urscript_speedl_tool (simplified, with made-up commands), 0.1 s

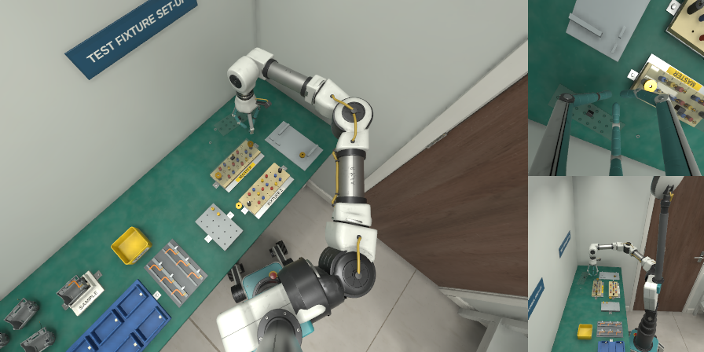R -65 863 553, 1 100 -2, -68 -1 -73, 19, tips 0 -16 199, 14 8 199, -14 8 200. Base. Camera 937, 0 93 36, 100 0 0

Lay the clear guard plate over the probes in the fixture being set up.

speedl(in_tool([-0.203, -0.052, 0.022, 0.01, 0.00, 0.24]), a=5)
rq_move(227)
set_thumb([0.000, 0.000, 0.000])
set_index([0.000, 0.000, 0.000])
set_middle([0.000, 0.000, 0.000])
set_base([0.000, 0.000, 0.00])
